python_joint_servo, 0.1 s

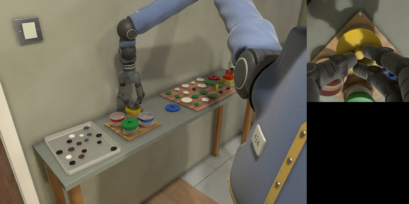R joints 6 118 -26 119 -62 15 -57, 461 -696 81, -1 -1 -100, -99 15 1, 0, tips 0 -13 176, 15 15 178, -15 3 175. Torso joints 553. Base. Camera 387 376 612, -2 -90 -44, -100 4 -3
arm.servo_j([0.112, 2.057, -0.445, 2.075, -1.076, 0.267, -0.987])
arm.gripper.move(0.000)
arm.move_thumb(0.000, -0.013, 0.176)
arm.move_index(0.015, 0.015, 0.178)
arm.move_middle(-0.015, 0.003, 0.175)
torso.move(0.553)
base.move(0.000, 0.000, 0.000)

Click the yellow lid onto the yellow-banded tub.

arm.servo_j([0.109, 2.050, -0.450, 2.075, -1.071, 0.257, -0.988])
arm.move_thumb(0.000, -0.005, 0.172)
arm.move_index(0.015, 0.003, 0.173)
arm.move_middle(-0.015, 0.002, 0.175)
